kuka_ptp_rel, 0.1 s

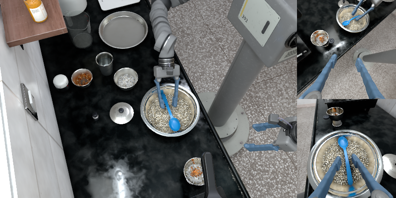R joints 53 25 -62 109 -140 73 -30, 513 90 939, 23 68 -70, 97 -22 11, 36. L joints 50 112 -45 131 -79 74 -56, 346 384 1075, 27 -39 -88, -82 -57 0, 66. Camera 814 514 1941, -21 -42 -88, -91 42 1

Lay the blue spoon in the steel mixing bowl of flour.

R: PTP_REL {A1 0.86, A2 0.19, A3 0.31, A4 0.61, A5 0.38, A6 0.90, A7 0.29}
